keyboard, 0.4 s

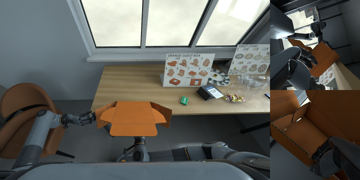R 10 668 239, 0 73 68, -3 -68 73, 0, tips 17 38 123, 24 52 124, 6 51 124, -13 51 120. L -297 588 268, 67 30 68, -74 27 62, 55, tips 17 -11 124, 27 -82 125, 6 -82 125, -16 -82 121. Base. Head -1 50. Camera 1440, 0 77 64, 100 0 0

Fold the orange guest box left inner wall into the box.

L> d74 r16 s35 i1 e1 j1 x1
